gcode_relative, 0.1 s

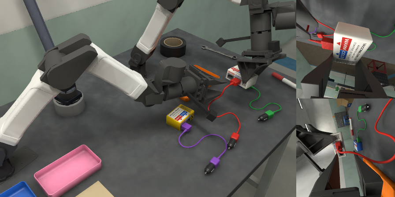R 423 263 121, 36 92 -17, -5 -17 -99, 39. L 477 340 141, 33 -19 -92, 22 97 -12, 54. Camera 687 -473 672, -47 63 -62, 80 60 1

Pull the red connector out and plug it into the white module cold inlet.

T1 G91 G1 X-11.1 Y-12.3 Z17.7 A-1.5 B2.8 C-1.4 S38.7
T2 G91 G1 X-1.2 Y2.3 Z-3.0 A0.4 B1.0 C4.8 S44.5
